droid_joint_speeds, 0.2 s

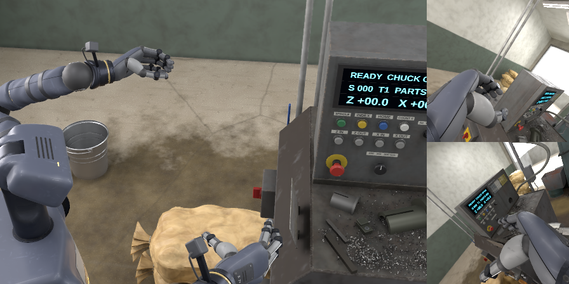R joints 53 59 11 129 -87 80 -86, 402 -217 1510, 21 93 -30, 98 -21 6, 96, tips 15 -12 123, 21 106 124, 4 106 125, -13 107 122, -28 104 102. L joints 73 105 -32 135 -116 52 -57, 444 358 1520, 81 -52 -27, -58 -79 -22, 29, tips 15 -25 124, 21 -68 125, 4 -70 125, -12 -71 122, -27 -72 109. Torso joints 855. Camera 100 -893 2308, 28 73 -62, 93 -36 -1

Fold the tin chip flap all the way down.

[-0.01, 0.00, 0.02, 0.01, 0.01, 0.01, 0.00, 0.00, 0.000, 0.000, 0.000, 0.000, 0.000, 0.000, 0.000, 0.000, 0.000, 0.000, 0.000, 0.000, 0.000, 0.000, 0.000, -0.22, -0.34, -0.38, -0.39, -0.70, -0.84, -0.43, 0.69, -0.005, 0.041, 0.009, 0.000, -0.031, 0.006, 0.000, -0.012, 0.005, 0.000, 0.000, 0.000, 0.000, 0.000, 0.000, 0.000]
